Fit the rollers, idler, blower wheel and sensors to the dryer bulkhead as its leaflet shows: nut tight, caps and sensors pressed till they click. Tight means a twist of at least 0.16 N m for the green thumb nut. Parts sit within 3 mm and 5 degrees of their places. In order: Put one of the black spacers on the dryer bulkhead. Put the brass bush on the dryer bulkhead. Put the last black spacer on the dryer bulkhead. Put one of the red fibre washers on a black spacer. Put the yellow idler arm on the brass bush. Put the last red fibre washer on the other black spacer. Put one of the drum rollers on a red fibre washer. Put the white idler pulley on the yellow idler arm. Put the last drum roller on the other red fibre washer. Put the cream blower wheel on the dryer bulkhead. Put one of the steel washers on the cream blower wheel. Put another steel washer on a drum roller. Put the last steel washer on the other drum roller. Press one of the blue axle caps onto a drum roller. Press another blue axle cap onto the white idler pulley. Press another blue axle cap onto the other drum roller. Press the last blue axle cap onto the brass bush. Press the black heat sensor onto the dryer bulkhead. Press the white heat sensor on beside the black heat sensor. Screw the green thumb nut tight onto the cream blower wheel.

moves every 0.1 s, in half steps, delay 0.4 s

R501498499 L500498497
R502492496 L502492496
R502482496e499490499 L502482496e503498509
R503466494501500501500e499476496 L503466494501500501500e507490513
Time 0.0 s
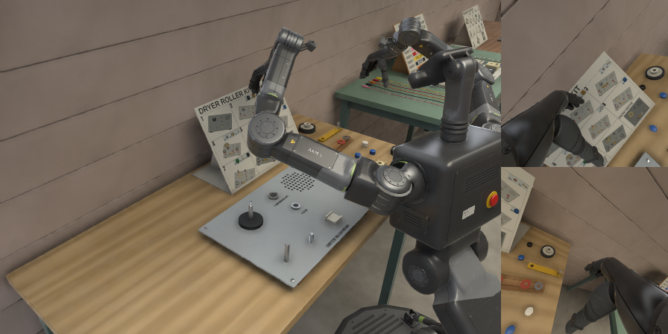C531 R613631620500600500447500585096t515488623i521606624m504606625r487607622l472604602e694623594 L514625569500600500554500416096t515512623i521394624m504394625r487393622l472396602e507619484

R503452494e499460490 L503452494e512482513
R503444494e496454490 L504444496e515470513
R502440496e493448490 L503440497e518464513
R500444500e493450490 L501444499500500500500e517462509
R500446500e498448489 L500448500e514460506
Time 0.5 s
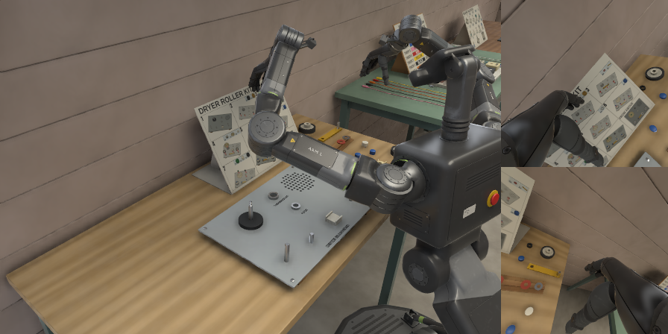C531 R613628619500600500447500585096t515488623i521606624m504606625r487607622l472604602e694621593 L514622568500600500553500416096t515512623i521394624m504394625r487393622l472396602e508619485

R499454499e499454490 L499454499e513462505
R500456497e500456492 L500456497e511464503
R501456499e500456492 L500456497e511464503
R501456499e500456492 L501456499e508462503
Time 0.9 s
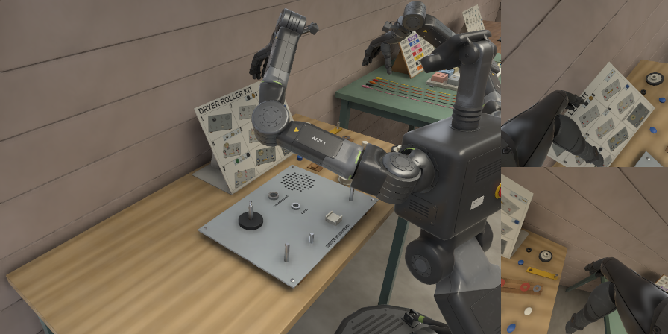C531 R613616619500600500447500585096t515488623i521606624m504606625r487607622l472604602e693611591 L514611568500600501553501416096t515512623i521394624m504394625r487393622l472396602e511612488

R501456499e499456493 L501458499e510464505
R499454499e499454493 L500454500e510462505
R499452499e499452493 L500452500e511460506
R499456499e497456494 L500456500e511462506
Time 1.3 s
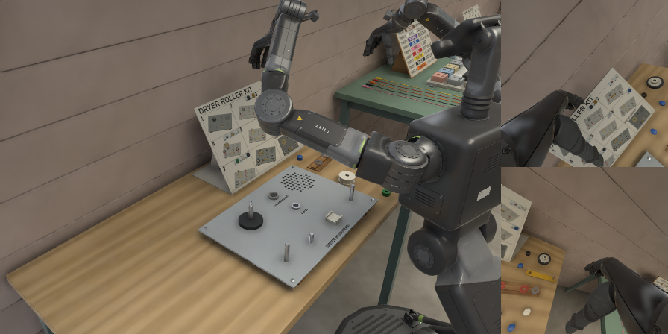C531 R613608619500600500447500585096t515488623i521606624m504606625r487607622l472604602e693602589 L514602568500600501554501416096t515512623i521394624m504394625r487393622l472396602e513604488

R501462499e499462496 L501462499e508468506
R501462499e497462497 L500462497e508470506
R500458500e497458497 L499460499500500500500e508470509
R499460499e499456496 L499460499e507470510
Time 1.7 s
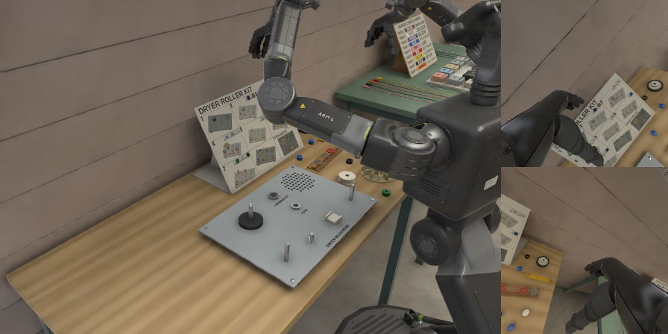C531 R613599619500600500447500585096t515488623i521606624m504606625r487607622l472604602e693593588 L514594568500600500554501416096t515512623i521394624m504394625r487393622l472396602e515597489

R500470497e501462499 L500470500e507476510
R501482499 L501482499e507490513
R501492499500500500500 Le505502511
hold
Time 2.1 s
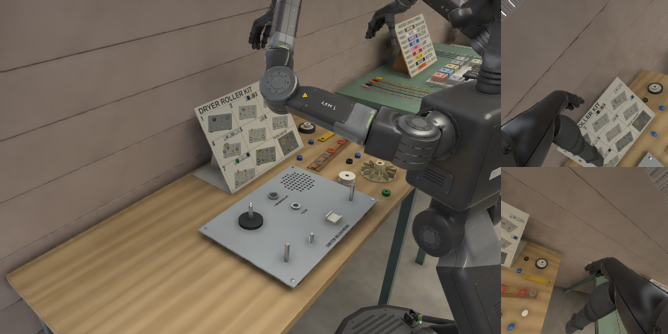C531 R613592619500600500447500585096t515488623i521606624m504606625r487607622l472604602e692585587 L514586568500600500553501415096t515512623i521394624m504394625r487393622l472396602e517590490

hold
hold
L502496496500500500500
Rr500499500
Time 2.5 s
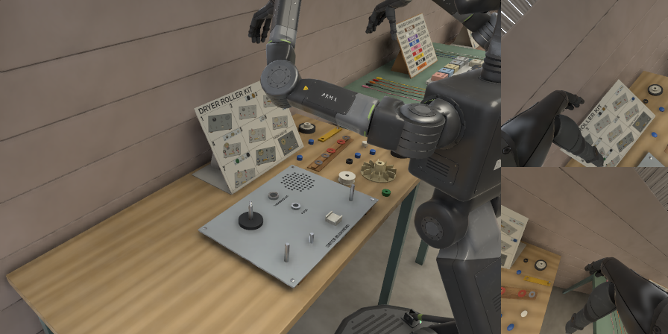C531 R613588620500600500447500585096t515488623i521606624m504606625r487607622l472604602e693580587 L514583569500600500554500416096t515512623i521394624m504394625r487393622l472396602e518588492

R500496497i501500500m501500500r500480501l501492504
Ri502500500m502500500r501448487l503463506
Ri502500500r502437457l507439486
Rr502458447l506447460
Rr502486461l505473456
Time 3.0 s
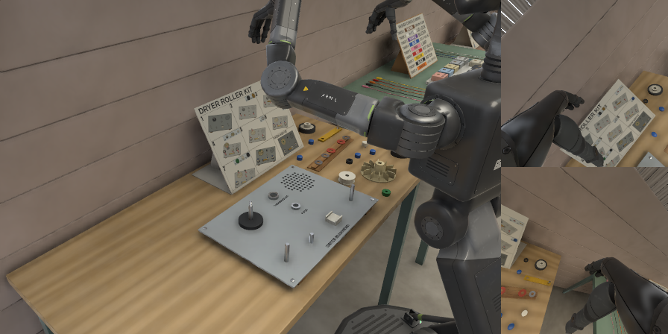C531 R613588620500600500447500585096t515488623i521606624m504606625r487605622l472604602e693580587 L514583569500600500553500416096t515512623i521394624m504394625r487393622l472396602e518588492

Rr501499487l501496474
Rr500500498l500500491
Rt500502501i500494501m500497500r500500497l500501495 L499498496
Rt500508501i500489501m500492500 L495506483e488500481
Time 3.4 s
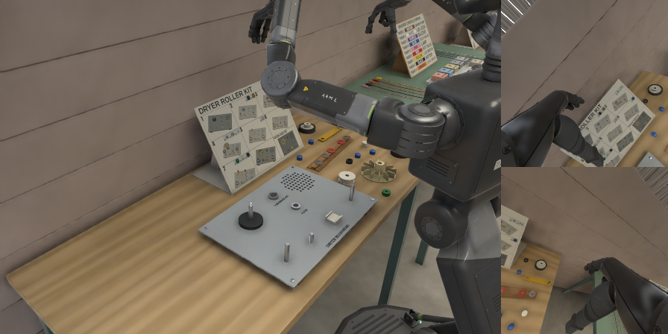C531 R613588620500600500447500585096t515488623i523606624m506606625r489540575l479539579e693580587 L514583569500600500553500415096t515512623i521394624m504394625r487393622l472396602e518588492

R500496497t500511501i501486501m500488500 L491518467e474506458
Rt500512501i501488500m500488500l500500499 L481536441500504500500
Rt500512500i500489500m500488500 L474550420500510500500
Rt500512500i500489500m500488500 L469560406499516499500
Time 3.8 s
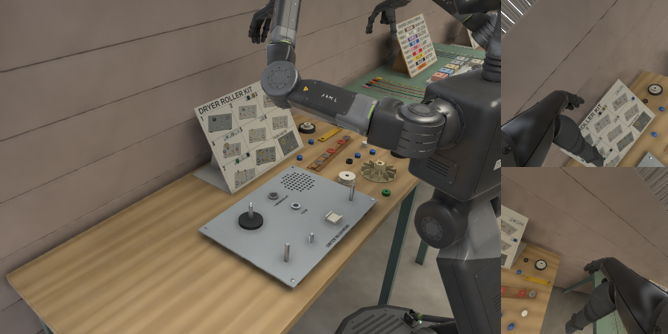C531 R613588620500600500447500585096t515489623i523602625m506605625r490540568l479539561e693580587 L514583568500600500553500415096t515512623i521394624m504394625r487393622l472396602e518588492

R500496497t500512500i500488500m501488500 L466564400500518497500
Rt500512500i500488500m501488500 L465566399500518497500
Rt500511500i500495500m500489500 L466566397500518500500
Rt500508500i500496500m500495500 L468564399500518500500
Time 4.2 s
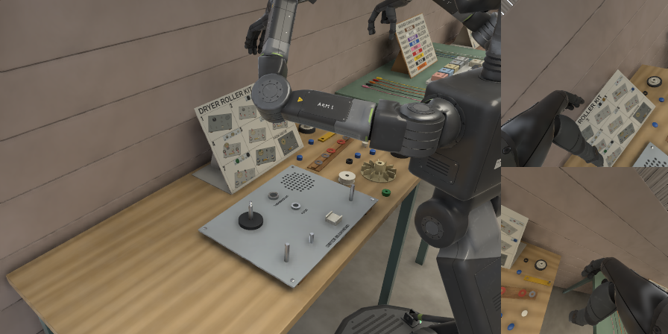C531 R613588620500600500447500585072t515502625i524587626m506591625r490540566l479539560e693580587 L511589559499600500551500414096t515512623i521394624m504394625r487393622l472396602e512593481

Rt500502500m500496500 L469564403499516499500
Rt500499500m500499500 L470558410499514499500
Rt500505499i500496499m500496499r500501499l500500499 L477550423500510500500
Rt500502500i500499500m500499500r500501500 L483536441500506500500
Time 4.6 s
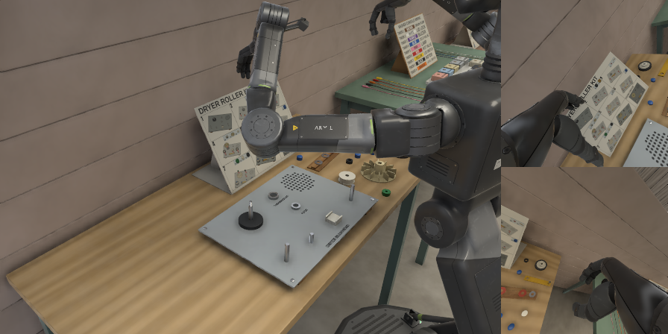C531 R613588619500600500447500585040t515518625i524574626m506574625r490540566l479539560e693580587 L503604538500600501539501408096t515512623i521394624m504394625r487393622l472396602e505605459

Rt500504500i500498500m500498500 L490524460
Rt500499500i500502500m500501500l501500500 L495510480
Rm500501500
hold
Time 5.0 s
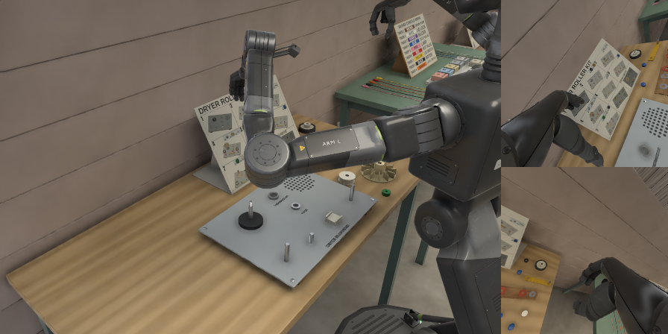C531 R613588619500600500447500585034t515522624i524570625m506571625r490540566l478539559e693580587 L497615521500600500531500405096t515512623i521394624m504394625r487393622l472396602e506609435

hold
hold
hold
hold
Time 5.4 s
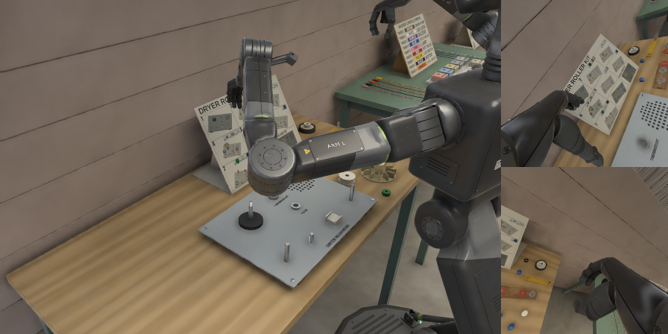C531 R613588619500600500447500585035t515522624i524572625m506572625r490541566l479539559e693580587 L496617518500600500531500405096t515512623i521394624m504394625r487393622l472396602e508608427

R506496497 L504496496
hold
R506496497
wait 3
B500501504
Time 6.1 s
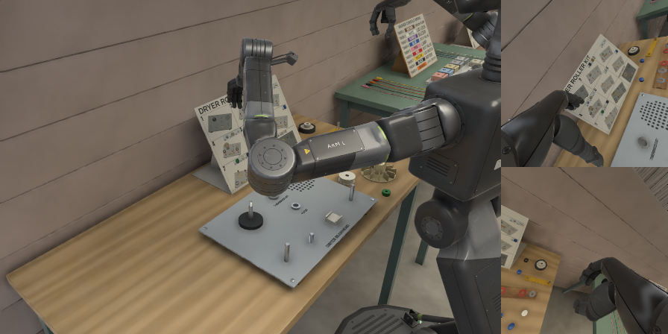C531 R613587619500600500447500585035t515521624i524572625m506572625r490541566l479539559e693580587 L496617517500600500531500405096t515512623i521394624m504394625r487393622l472396602e508608427

B500506516
B500512533
B500518549
B500522561
B500524566
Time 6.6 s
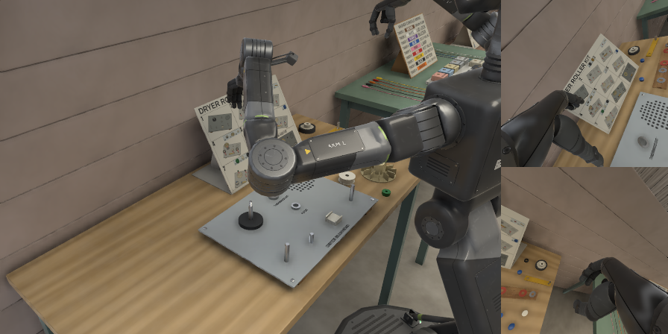C531 R612587619500600500446500584035t515521624i524572625m506572625r490541566l479539559e693579587 L496617516500600500532500405096t515512623i521394624m504394625r487393622l472396602e508608426

B500523563
L506496500 B500520554
B500515540
B500508523
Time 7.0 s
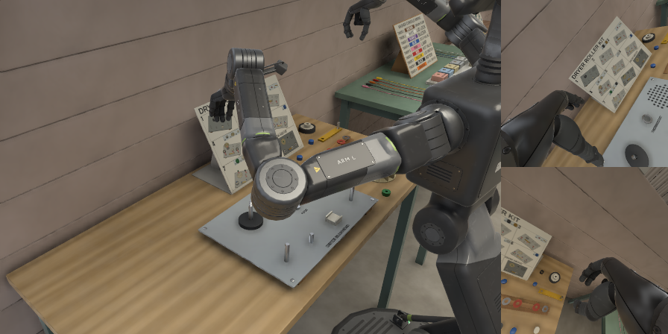C531 R584587609500600500434500575035t515521624i524572625m506572625r490541566l479539559e672579590 L485617490500600500546500411096t515512623i521394624m504394625r487393622l472396602e510608406

hold
hold
hold
hold
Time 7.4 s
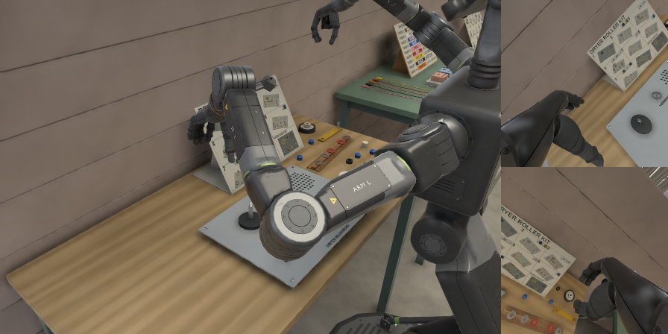C531 R558587595500600500424500565035t515521624i524572625m506572625r490541566l479539559e646579589 L477617463500600501558500419096t515512623i521394624m504394625r487393622l472396602e515608382

hold
hold
hold
hold
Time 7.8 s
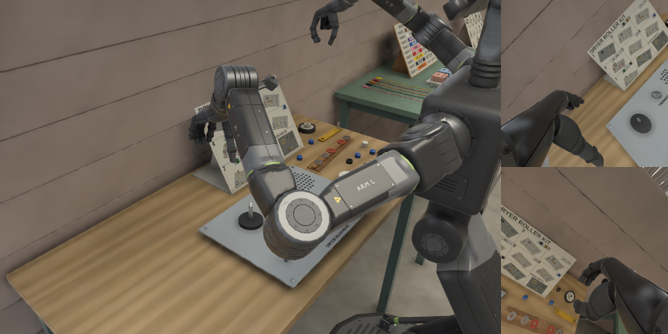C531 R558588597500600500424500564035t515521624i524572625m506572625r490541566l479539559e644580589 L478617464500600500558500419096t515512623i521394624m504394625r487393622l472396602e516608381

hold
B502496500
B508485500
B514473500
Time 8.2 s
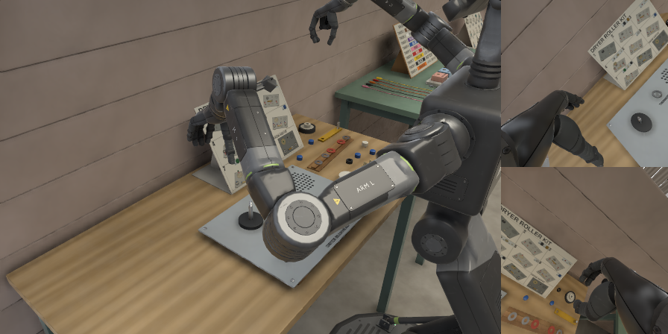C531 R558587596500600500423500564035t515521624i524572625m506572625r490541566l479539559e644579589 L478617463500600500558500419096t515512623i521394624m504394625r487393622l472396602e516608381

B517466500
B517468500
B511479500
hold
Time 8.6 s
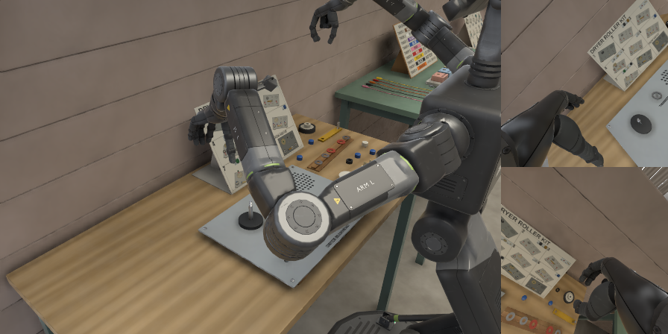C531 R558586598500600501423499564035t515521624i524572625m506572625r490541566l479539559e645579592 L478617466500600501558500419096t515512623i521394624m504394625r487393622l472396602e517608383

hold
hold
hold
hold
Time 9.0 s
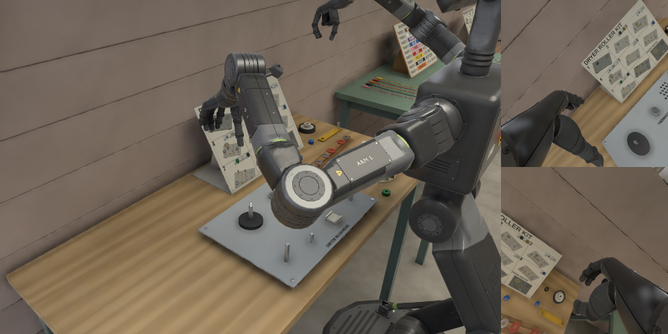C531 R563589616500600499424501565035t515521624i524572625m506572625r490541566l479539559e648580605 L482617484500600499558499419096t515512623i521394624m504394625r487393622l472396602e519608397

hold
hold
hold
hold
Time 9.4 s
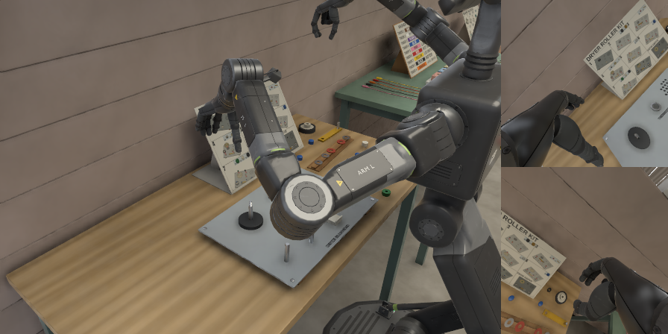C531 R561587610500600501423500564035t515521624i524572625m506572625r490541566l479539559e648579605 L481617477500600501558500419096t515512623i521394624m504394625r487393622l472396602e520608396

hold
hold
B500496500
B501484500
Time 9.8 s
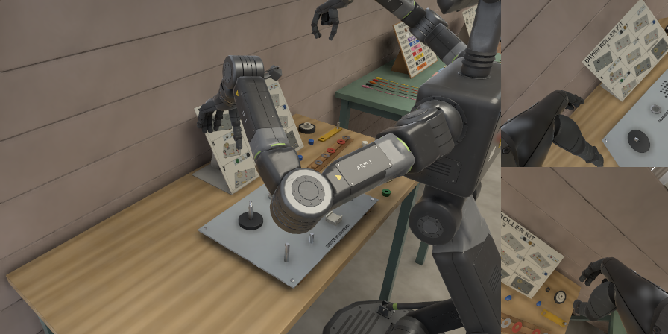C531 R562588613500600500423500564035t515521624i524572625m506572625r490541566l479539559e648580605 L482617480500600500558500419096t515512623i521394624m504394625r487393622l472396602e520608397

B502471500
B502465500
B501470500
B501483500
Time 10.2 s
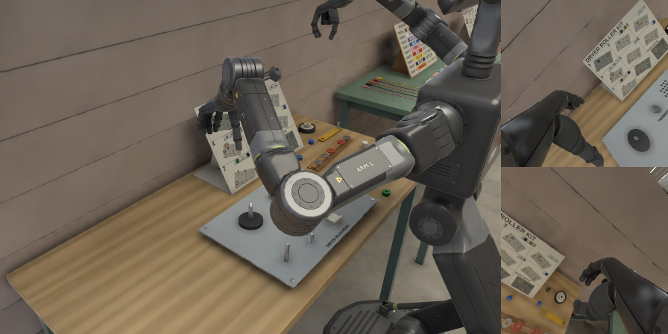C531 R562587612500600500423500564035t515521624i524572625m506572625r490541566l479539559e648579605 L482618480501600500558500419096t515512623i521394624m504394625r487393622l472396602e520608397

hold
hold
hold
hold
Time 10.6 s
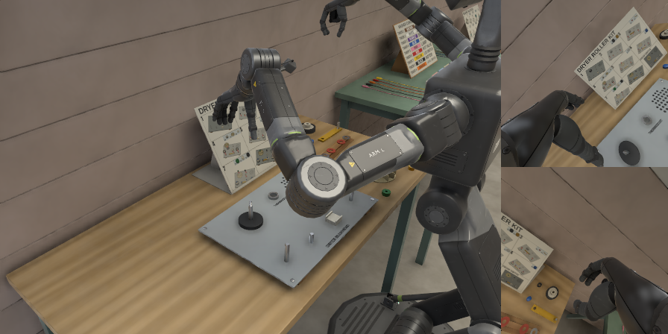C531 R572588626499600499424500564035t515521624i524572625m506572625r490541566l479539559e656580616 L492616493500600499558500419096t515512623i521394624m504394625r487393622l472396602e527608408

hold
hold
hold
hold
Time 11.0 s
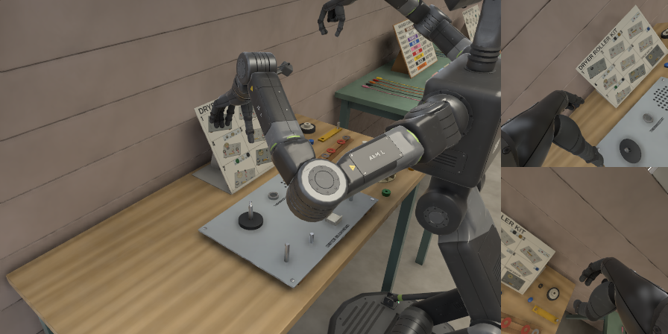C531 R568587621500600501423500564035t515521624i524572625m506572625r490541566l479539559e655579616 L489618489501600501559500419096t515512623i521394624m504394625r487393622l472396602e529608407

hold
hold
hold
B500505500
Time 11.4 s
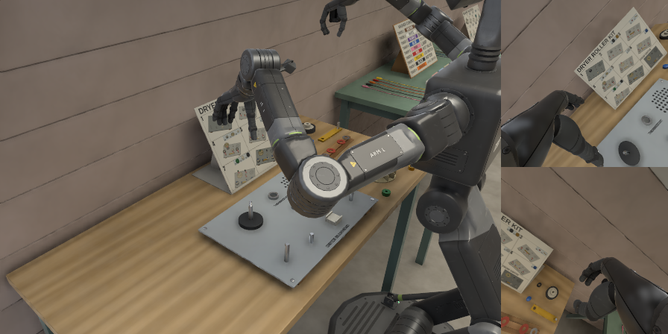C531 R571588624500600500424500564035t515521624i524572625m506572625r490541566l479539559e656580617 L491617492500600500558500419096t515512623i521394624m504394625r487393622l472396602e528608408

B500515500
B499528500
B499540500
B499549501
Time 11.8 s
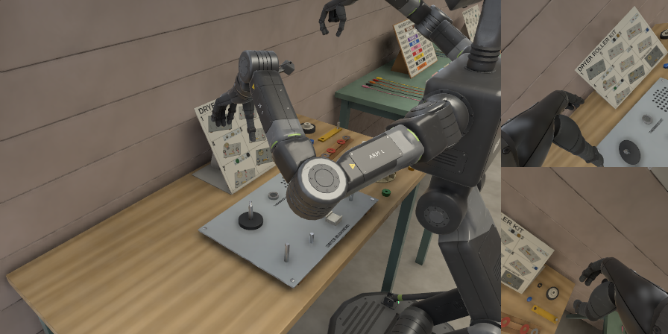C531 R570587623500600500423500564035t515521624i524572625m506572625r490541566l479539559e656579617 L490617491500600500558500419096t515512623i521394624m504394625r487393622l472396602e528608408

B499553501
B499554500
B500550500
B500545500
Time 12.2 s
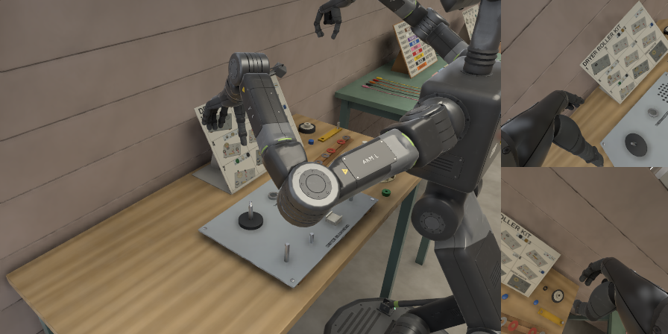C531 R562588614500600500423500564035t515521624i524572625m506572625r490541566l479539559e649579608 L482617481500600500558500419096t515512623i521394624m504394625r487393622l472396602e522608400

B499535500
B499524500
hold
hold
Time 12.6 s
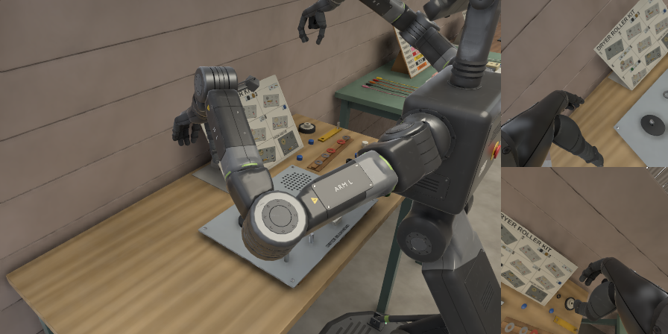C531 R547587595500600500423500564035t515521624i524572625m506572625r490541566l479539559e635579591 L467617462501600500558500419096t515512623i521394624m504394625r487393622l472396602e508608382

hold
hold
hold
hold
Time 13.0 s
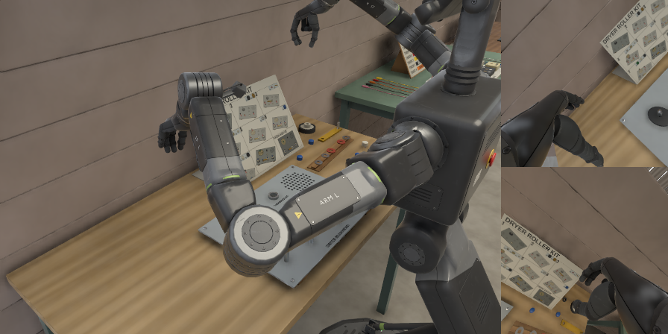C531 R542587588500600500423500564035t515521624i524572625m506572625r490541566l479539559e629580583 L462617456501600500558500419096t515512623i521394624m504394625r487393622l472396602e501608374

hold
hold
hold
hold
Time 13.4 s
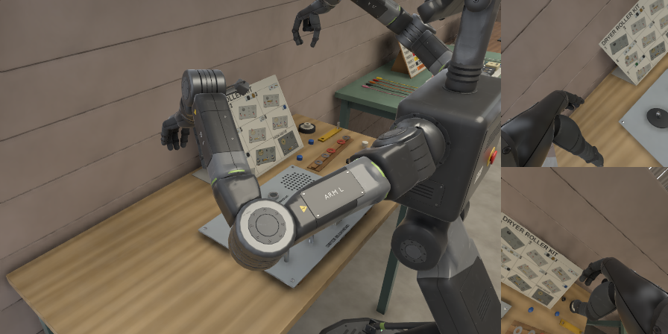C531 R543587590500600500423500564035t515521624i524572625m506572625r490541566l479539559e629580583 L463617457500600500558500419096t515512623i521394624m504394625r487393622l472396602e501608374

hold
hold
B499494500
B498484500
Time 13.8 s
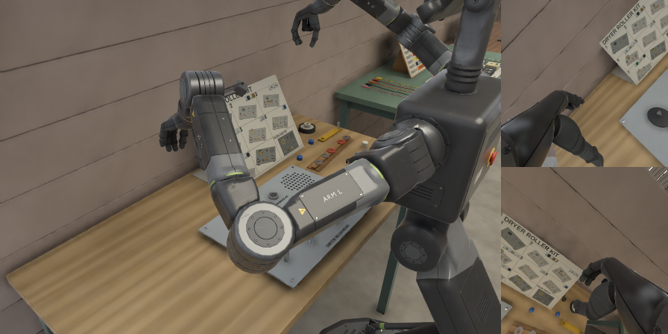C531 R542587589500600500423500564035t515521624i524572625m506572625r490541566l479539559e629579583 L462617456500600500558500419096t515512623i521394624m504394625r487393622l472396602e501608374

B496471500
B495459500
B493450499
B492443499
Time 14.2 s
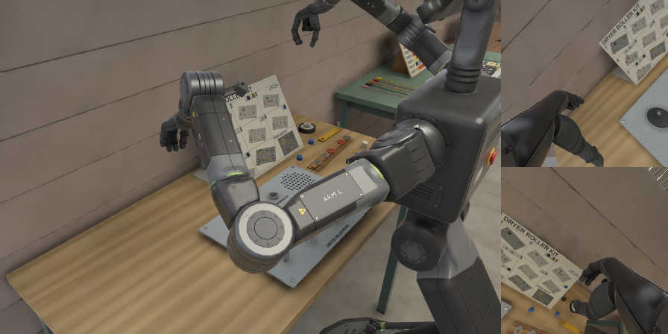C531 R543587590500600500423500564035t515521624i524572625m506572625r490541566l479539559e629579583 L463618457501600500558500419096t515512623i521394624m504394625r487393622l472396602e502608375

B492440500
B492439500
B492441500
B493447499
